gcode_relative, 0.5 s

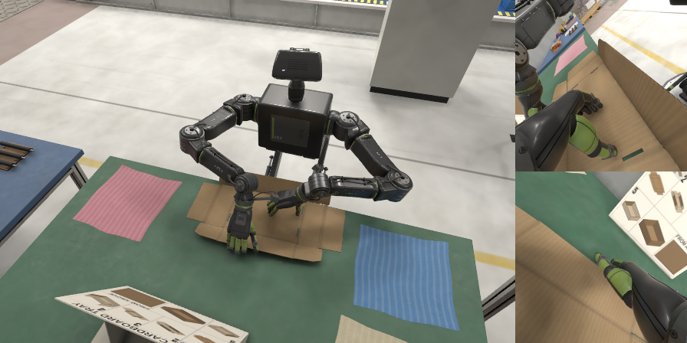R 562 -31 1, -8 -1 -100, 99 8 -8, 0, tips 65 96 80, 23 81 105, 4 84 110, -13 79 106, -32 99 105. L 406 71 17, 1 -1 -100, -6 100 -1, 76, tips 15 0 125, 21 -92 125, 4 -91 125, -12 -93 122, -27 -93 108. Base. Camera 1122 217 1014, -64 -23 -73, -32 95 -2

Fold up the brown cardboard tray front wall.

T1 G91 G1 X-8.1 Y-1.0 Z18.1 A0.1 B-1.3 C-0.4 S0.0
T2 G91 G1 X0.0 Y0.0 Z0.0 A0.0 B0.0 C0.0 S75.3
T2 M100 (thumb) 0.3 -1.0 -0.7
T2 M100 (middle) 0.0 -0.9 0.1
